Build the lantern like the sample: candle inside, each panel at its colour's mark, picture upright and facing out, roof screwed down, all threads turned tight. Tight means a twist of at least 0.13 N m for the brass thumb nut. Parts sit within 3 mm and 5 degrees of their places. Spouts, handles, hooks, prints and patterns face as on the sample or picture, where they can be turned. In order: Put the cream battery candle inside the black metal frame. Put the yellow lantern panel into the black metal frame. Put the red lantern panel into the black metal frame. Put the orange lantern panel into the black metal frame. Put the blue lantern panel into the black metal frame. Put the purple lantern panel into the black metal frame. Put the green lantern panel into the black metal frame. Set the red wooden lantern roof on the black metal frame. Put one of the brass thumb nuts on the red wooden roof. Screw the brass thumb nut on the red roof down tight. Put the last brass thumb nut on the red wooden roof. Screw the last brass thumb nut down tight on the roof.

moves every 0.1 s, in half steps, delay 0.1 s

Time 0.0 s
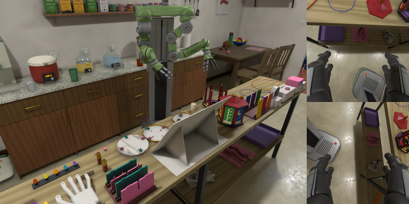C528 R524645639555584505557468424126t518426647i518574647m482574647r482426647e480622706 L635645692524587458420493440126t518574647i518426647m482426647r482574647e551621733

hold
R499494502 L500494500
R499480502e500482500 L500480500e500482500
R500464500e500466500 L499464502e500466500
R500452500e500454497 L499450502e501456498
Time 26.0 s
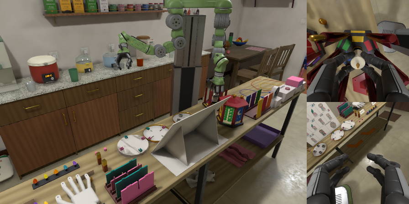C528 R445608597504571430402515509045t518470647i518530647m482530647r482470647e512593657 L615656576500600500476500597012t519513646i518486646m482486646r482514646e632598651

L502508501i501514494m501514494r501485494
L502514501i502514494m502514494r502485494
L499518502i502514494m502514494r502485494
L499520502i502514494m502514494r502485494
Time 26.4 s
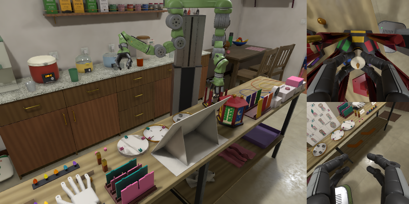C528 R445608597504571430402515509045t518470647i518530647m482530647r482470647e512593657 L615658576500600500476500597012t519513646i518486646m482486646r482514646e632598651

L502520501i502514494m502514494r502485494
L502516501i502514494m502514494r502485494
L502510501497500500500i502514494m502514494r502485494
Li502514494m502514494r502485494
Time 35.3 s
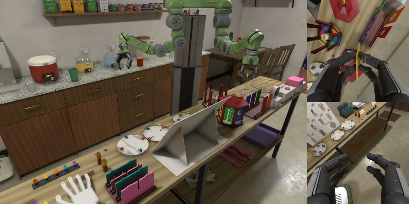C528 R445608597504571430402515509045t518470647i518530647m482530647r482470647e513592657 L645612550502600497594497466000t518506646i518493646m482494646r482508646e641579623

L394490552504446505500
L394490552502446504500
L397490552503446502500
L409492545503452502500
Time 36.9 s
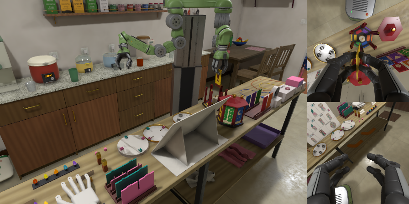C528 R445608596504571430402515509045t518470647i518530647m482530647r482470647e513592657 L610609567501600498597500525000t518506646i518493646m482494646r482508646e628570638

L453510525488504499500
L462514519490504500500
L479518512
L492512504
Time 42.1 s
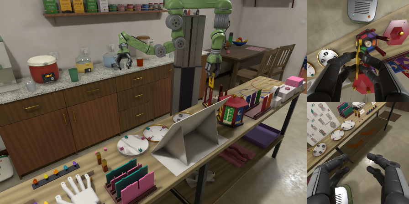C528 R446608597504571429402515509045t518470647i518530647m482530647r482470647e513592657 L601615570499600500598501522000t518506646i518493646m482494646r482508646e625576640

Li501519490m501518491r501483492
Li501519490m501518491r501483492
Li501519490m501518491r501483492
Li501519490m501518491r501483492
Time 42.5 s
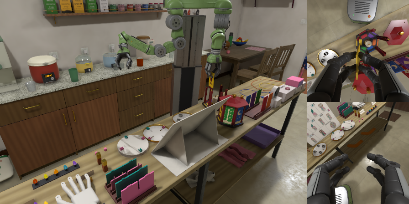C528 R445608596504571430402515509045t518470647i518530647m482530647r482470647e513592657 L600616570499600500598501522000t518506646i518493646m482494646r482508646e625576639

L503502502i501519490m501518491r501483492
L502508501i501519490m501518491r501483492
L501510498i501519490m501518491r501483492
L502508497i501519490m501518491r501483492
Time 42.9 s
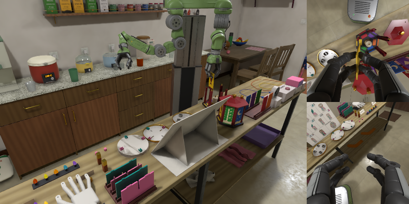C528 R446608597504571429402515509045t518470647i518530647m482530647r482470647e513592657 L600616570498600500598501522000t518506646i518493646m482494646r482507646e625577639

L503510500i501519490m501518491r501483492
L504512505496500499500i501519490m501518491r501483492
L503516510491500499500i501519490m501518491r501483492
L504520512490500497500i501519490m501518491r501483492e505520528
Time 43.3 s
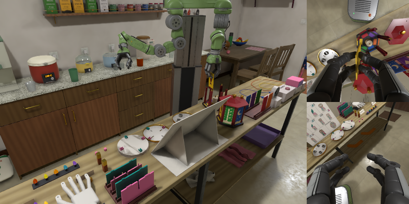C528 R445608597504571429402515509045t518470647i518530647m482530647r482470647e513592657 L600617570499600498598502522000t518506646i518493646m482494646r482507645e625578640

L503520510i501519491m501518491r501483492e504514522
L504518505i501520491m501518491r501483492e502512511
L504518501501500498500i501520491m501518491r501483492
Li501520490m501518491r501483492
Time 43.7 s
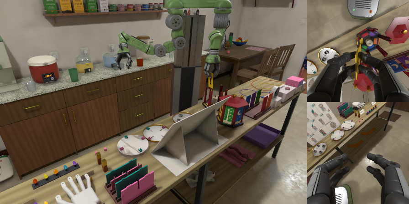C528 R445608597504571429402515509045t518470647i518530647m482530647r482470647e513592657 L600617572499600493598502521000t518506645i518492646m482494646r482507645e626580644

Li501520490m501518491r501483492
L506510499i501520490m501518491r501483492
L507496500i501520490m501518491r501483492
R504498498 L506478499i501520490m501518491r501483492
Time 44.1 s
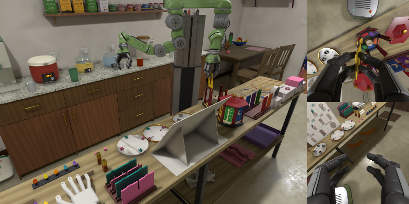C528 R445608597504571429402515509045t518470647i518530647m482530647r482470647e513592657 L600617572500600493598501521000t518506646i518492646m482494646r482507645e626580644

L501456498i501520490m501518491r501483492
L487452498i501520490m501518491r501483492
L468470497i501520490m501518491r501483492
L465488497i501520490m501518491r501483492
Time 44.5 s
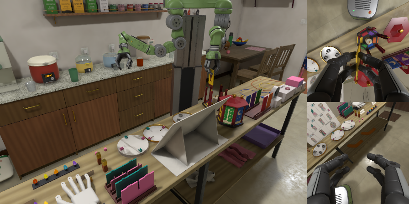C528 R446608596504571430402515509045t518470647i518530647m482530647r482470647e513592657 L598610570500600494598501521000t518506646i518493646m482494646r482507646e625575642

L480498498i501520490m501518491r501483492
L494500498i501520490m501518491r501483492
L502500501i501520490m501518491r501483492
Li501520490m501518491r501483491
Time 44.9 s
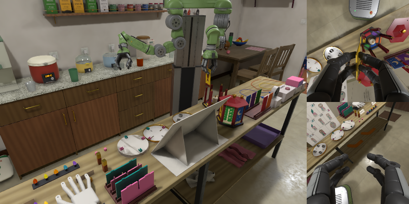C528 R445608596504571430402515509045t518470647i518530647m482530647r482470647e513592657 L594609570500600494598501521000t518506646i518493646m482494646r482507646e622573640

Li501520490m501518491r501483491
Li501520490m501518491r501483492
L507500505i501520490m501518491r501483492
L517500504502500501500i501520490m501518491r501483492
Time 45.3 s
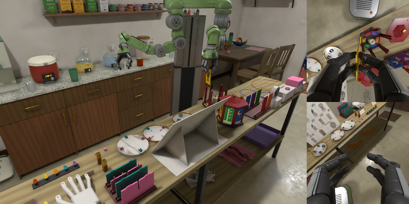C528 R446608597504571430402515509045t518470647i518530647m482530647r482470647e513592657 L594609570500600494598501521000t518506646i518493646m482494646r482507646e623573640

L529506504504500501500i501520490m502518491r502483492
L538514505507500500500i502520490m502518491r502483492
L531520505507500500500i502520490m502518491r502483491
L518526503504500501500i502520490m502518491r502483491
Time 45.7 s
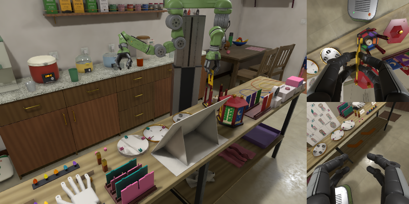C528 R446608596504571430402515509045t518470647i518530647m482530647r482470647e513592657 L600611570500600498598501521000t518506646i518493646m482494646r482507646e625573641

L506524502i502520490m502518491r502483491
L502514501i502520490m502518491r502483492
Li502520490m502518491r502483492
Li502520490m502518491r502483492
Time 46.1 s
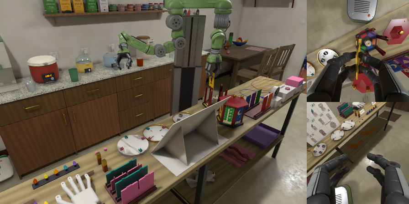C528 R445608596504571430402515509045t518470647i518530647m482530647r482470647e513592657 L601616570500600499598501521000t518506646i518493646m482494646r482507646e625575640

L503500502t499488494i502520490m502518491r502483492
L503500502i502520490m502518491r502483491
Li502520490m502518491r502483491
L500502503502500501500t500487494i502520490m502518491r502483491
L500506503i502520490m502518491r502483492
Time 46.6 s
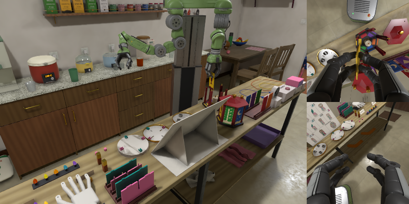C528 R446608596504571430402515509045t518470647i518530647m482530647r482470647e513592657 L601616570500600499598501521000t518506646i518493646m482494646r482507645e625576641

L502510501i502520491m502518491r502483492
L504508498i502519491m502518491r502483492
L506510499i501520490m502518491r502483492
L505512503497500498500i501520490m502518491r502483492
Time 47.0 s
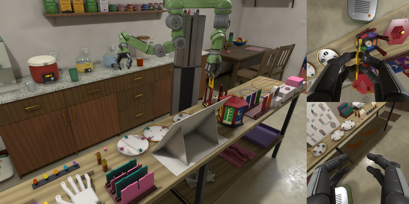C528 R445608597504571429402515509045t518470647i518530647m482530647r482470647e513592657 L600616570499600500598501522000t518506646i518493646m482494646r482507645e625576640

L501514508492500497500i501520490m501518491r502483492
L502518511491500499500i501519490m501518491r501483492
L503520510494500498500i501519490m501518491r501483492
L504518505497500498500i501519490m501518491r501483492
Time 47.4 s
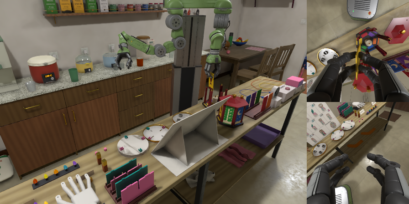C528 R445608597504571429402515509045t518470647i518530647m482530647r482470647e513592657 L600617571500600495598501521000t518506646i518493646m482494646r482507645e626578643

Li501519490m501518491r501483492
Li501519490m501518491r501483492
Li501519490m501518491r501483492
L506508499i501519491m501518491r501483492
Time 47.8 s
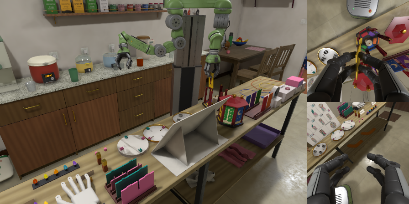C528 R445608597504571429402515509045t518470647i518530647m482530647r482470647e513592657 L600617572500600493598501521000t518506646i518493646m482494646r482507645e626580644

L506496499i501519491m501518491r501483492e498500496
L504478498i501519491m501518491r501483492e497490493
L500454500i501520490m501518491r501483492
L488452499i501520490m501518491r501483492
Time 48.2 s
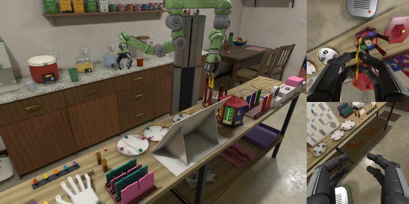C528 R446608596504571430402515509045t518470647i518530647m482530647r482470647e513592657 L600616571501600494598501521000t518506646i518493646m482494646r482507646e626579643

L470472498i501520490m501518491r501483491
L466488496i501520490m501518491r501483491
L478498497i501519490m501518491r501483491
Li501519490m501518491r501483492
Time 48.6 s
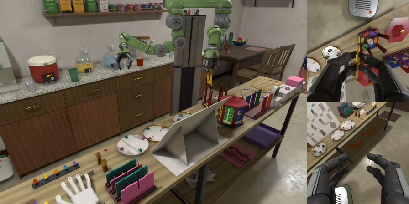C528 R446608597504571429402515509045t518470647i518530647m482530647r482470647e513592657 L595609570501600494598501521000t518506646i518493646m482494646r482507645e623573641

L502500501i501520490m501518491r501483492
Li501520490m501518491r501483492
Li501519490m501518491r501483491
Li501519490m501518491r501483491
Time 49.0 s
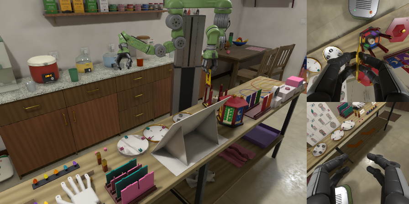C528 R446608596504571430402515509045t518470647i518530647m482530647r482470647e513592657 L594609570501600494598501521000t518506646i518493646m482494646r482507646e622573640

L505498503i501519490m501518491r501483491
L515500503504498501500i501520490m501518491r501483492
L527506504507498500500i501520490m501518491r501483492
L537514504509500501500i501519490m501518491r501483492
